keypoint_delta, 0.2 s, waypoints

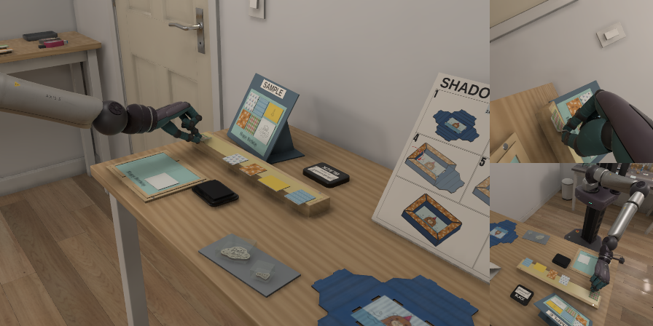R -127 489 1194, 66 73 16, 39 -52 76, 0, tips 15 39 125, 18 52 126, 6 44 72, -10 40 64, -21 39 58. Base. Camera 533, -1 43 90, 100 2 0

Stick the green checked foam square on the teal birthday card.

R493500530503497450508500460t504525489i504474487m500500497r500500497l501500497 B500500500
